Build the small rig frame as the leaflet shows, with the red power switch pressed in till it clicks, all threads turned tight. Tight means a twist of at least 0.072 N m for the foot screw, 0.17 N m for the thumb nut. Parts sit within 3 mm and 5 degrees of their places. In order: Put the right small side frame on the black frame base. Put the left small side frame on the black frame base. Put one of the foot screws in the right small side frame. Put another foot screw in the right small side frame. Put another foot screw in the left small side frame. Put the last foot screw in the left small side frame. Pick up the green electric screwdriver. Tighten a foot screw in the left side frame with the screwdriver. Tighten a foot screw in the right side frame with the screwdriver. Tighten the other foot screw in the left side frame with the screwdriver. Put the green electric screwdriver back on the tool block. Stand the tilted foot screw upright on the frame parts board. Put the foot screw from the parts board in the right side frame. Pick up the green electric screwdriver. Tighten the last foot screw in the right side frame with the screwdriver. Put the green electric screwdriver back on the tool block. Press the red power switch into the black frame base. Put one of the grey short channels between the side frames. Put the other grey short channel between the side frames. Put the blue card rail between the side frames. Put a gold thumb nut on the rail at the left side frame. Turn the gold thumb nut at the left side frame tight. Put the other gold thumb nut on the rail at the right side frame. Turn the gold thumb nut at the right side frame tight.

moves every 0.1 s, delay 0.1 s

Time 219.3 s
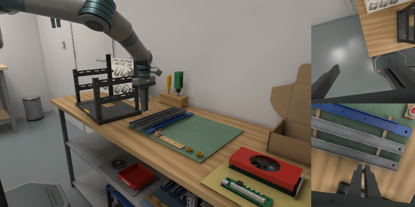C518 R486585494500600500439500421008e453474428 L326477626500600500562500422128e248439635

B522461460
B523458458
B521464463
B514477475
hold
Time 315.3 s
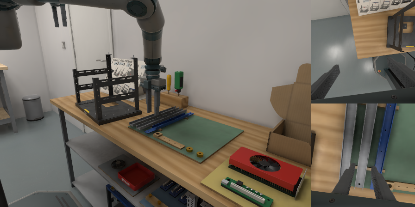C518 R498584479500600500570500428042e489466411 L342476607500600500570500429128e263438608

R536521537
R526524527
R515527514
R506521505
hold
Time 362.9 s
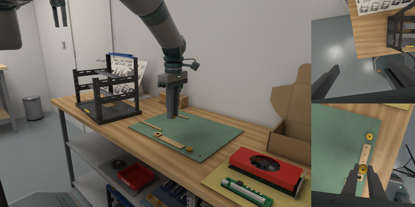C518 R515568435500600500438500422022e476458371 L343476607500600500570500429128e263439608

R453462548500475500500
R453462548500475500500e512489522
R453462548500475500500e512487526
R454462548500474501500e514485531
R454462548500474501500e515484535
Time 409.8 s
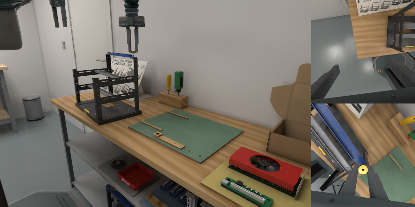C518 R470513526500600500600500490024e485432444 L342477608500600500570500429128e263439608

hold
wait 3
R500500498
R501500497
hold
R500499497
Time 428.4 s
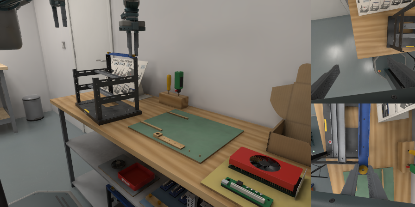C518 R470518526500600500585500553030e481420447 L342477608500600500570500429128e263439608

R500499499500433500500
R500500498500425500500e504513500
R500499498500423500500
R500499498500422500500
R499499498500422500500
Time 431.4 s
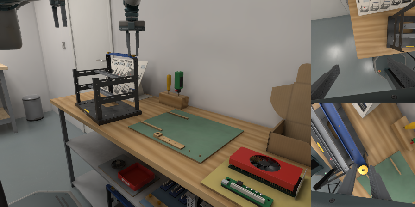C518 R470518526500600500600500502031e487440443 L342477608500600500570500429128e263438608

hold
hold
R500499499500524500469
R499499499500547500500
R499499499500567500500e499496503
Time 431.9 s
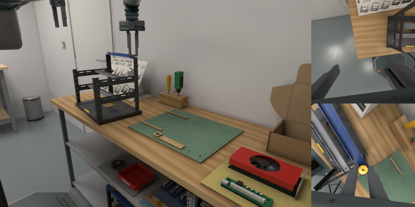C518 R470518526500600500599500484023e487440443 L342476607500600500570500429128e263438608

R499499499500575500500
R499499499500577500500
R499499499500578500500e498493504
R500499499500579500500
R500499499500579500500
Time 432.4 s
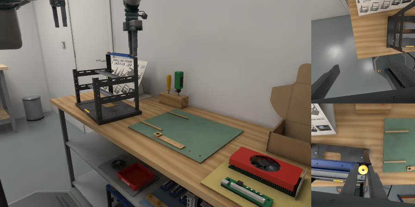C518 R470518526500600500548500412023e487438443 L342477607500600500570500429128e263438608

R500499499500579500500e498493504
R500499499500579500500
R500499499500579500500
R500499499500579500500e497492506
R500499499500579500500
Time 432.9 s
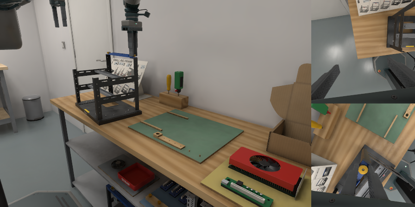C518 R470518526500600500438500422023e486435444 L342476607500600500570500429128e263438608

R500499499500579500500
R500499499500579500500
R500499499500579500500e497491505
R500499498500579500500
R500499498500579500500
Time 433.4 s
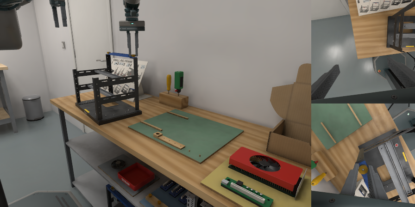C518 R470518526500600500400500506023e485432444 L342476608500600500570500429128e263439608

R500499498500579500500e497491504
R500499498500579500500
R499499498500579500500
R499499498500579500500e496489506
R499499498500579500500
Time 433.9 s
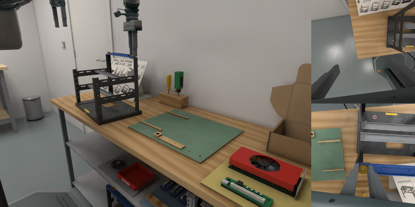C518 R470518526500600500456500590023e484428445 L342477608500600500570500429128e263439608

R499499498500578500500
R499499499500578500500e495489507
R499499499500579500500
R499499499500578500500
R499499499500562500500e495489506
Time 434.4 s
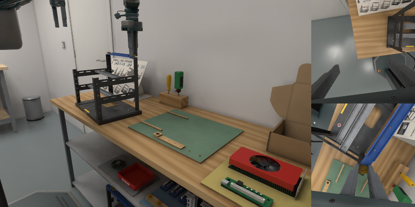C518 R470518526500600500565500576023e482422447 L342477607500600500570500429128e263438608

R499499499500539500500
hold
hold
hold
hold
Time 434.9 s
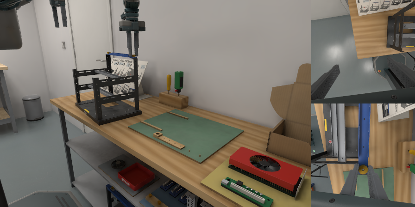C518 R470518526500600500587500550023e481420447 L342476608500600500570500429128e263438608

R499499499500477500510
R499499499500454500508
R500499498500435500500
R501500498500427500500e505514498
R501500498500424500500
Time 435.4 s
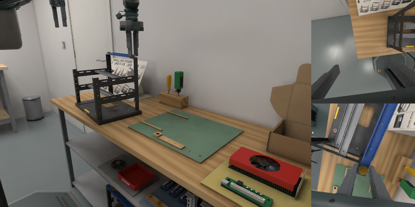C518 R470518527500600500556500583031e482422447 L342477608500600500570500429128e263438608

R501500498500423500500
R500500498500423500500
R500499499500422500500e503511499
R500499498500422500500
R499499499500422501500
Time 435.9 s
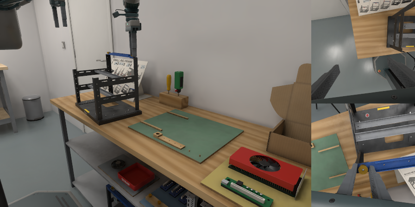C518 R470518526500600500448500585031e484428445 L342477608500600500570500429128e263439608

R499499498500423501500
R500499499500423500500e503511499
R500500498500423500500
R500499499500422500500
R499500498500422500500e502510501
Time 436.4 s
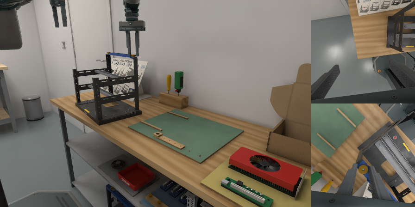C518 R470518526500600500400500508031e485431445 L342476608500600500570500429128e263438608

R499499499500422500500
R500499498500423500500
R500499498500423500500e501508502
R500499498500423501500
R500499498500426501500
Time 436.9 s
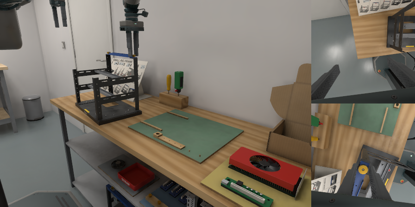C518 R470518526500600500443500418031e486435444 L342477608500600500570500429128e263438608

R500499499500446500500
R500499499500468500500
hold
hold
hold
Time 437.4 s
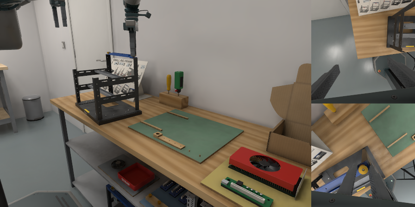C518 R470518526500600500497500400031e486437444 L342477608500600500570500429128e263439608

hold
R499500498500521500469
R499500498500543500500e498494504
R499500499500561500500
R500500499500568500500
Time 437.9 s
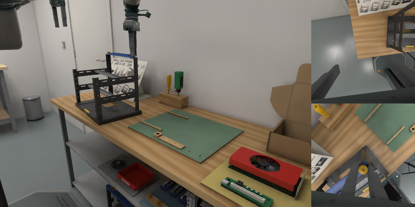C518 R470518526500600500465500406024e486435444 L342476607500600500570500429128e263439608

R500500499500570500500
R500500499500571499500
R500500499500571499500e498492503
R500499499500572499500
R500500499500572500500
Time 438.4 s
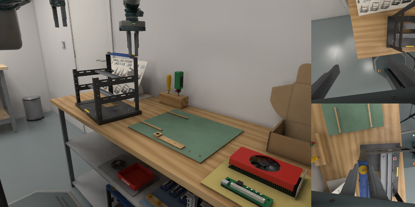C518 R470518526500600500406500465024e486434444 L342476607500600500570500429128e263439608

R500500499500572499500e497492505
R500500499500571499500
R500500499500571499500
R500500499500571499500e497491504
R500499499500572499500
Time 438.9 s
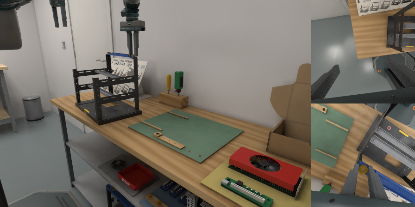C518 R470518526500600500423500564024e485430445 L342476607500600500570500429128e263439608

R500500499500572499500
R499499498500569500500e496489505
R499499498500551500500
hold
R499499499500513500500
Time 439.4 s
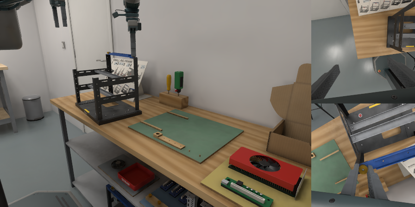C518 R470519526500600500492500600022e483426446 L342477608500600500570500429128e263438608

hold
hold
hold
R500499499500502500514
hold
hold
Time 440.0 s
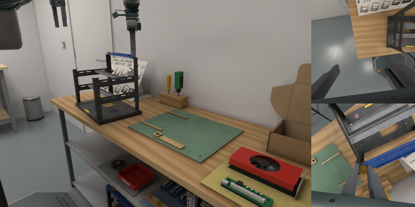C518 R470518526500600500495500600036e483425446 L342476608500600500570500429128e263438608

hold
hold
hold
R500491498
R498482497
R490473489
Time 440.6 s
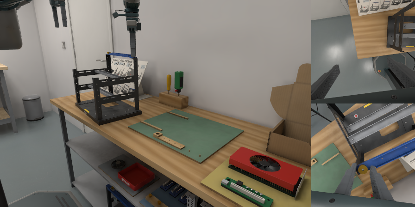C518 R470518526500600499497501600036e483425446 L342477608500600500570500429128e263438608

R480469479
R469471468
R462474460
R457478456
R456480456e497483473
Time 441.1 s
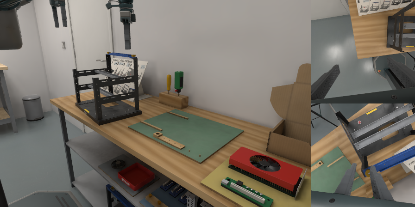C518 R463508519500600500497500600036e483419439 L342477608500600500570500429128e263438608

R460483460e496484477
R467486466
R477491477
hold
R495498494
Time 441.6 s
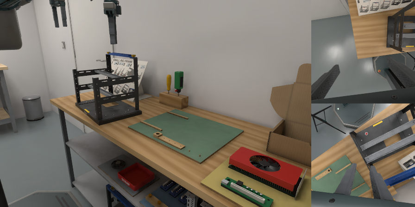C518 R448501504500600500497500600036e481413429 L342476607500600500570500429128e263439608

hold
hold
R499499498
hold
hold
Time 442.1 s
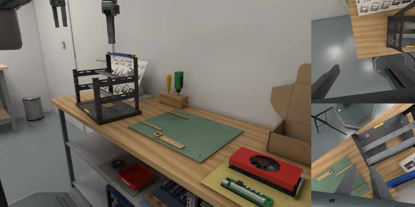C518 R447501504500600499497501600036e481413429 L342477608500600500570500429128e263439608

hold
hold
hold
hold
hold
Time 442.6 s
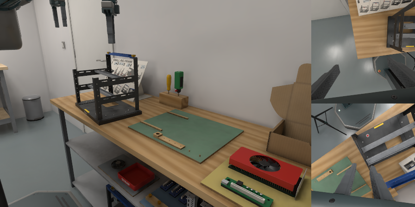C518 R447501504500600499497501600036e481413429 L342477608500600500570500429128e263439608

hold
hold
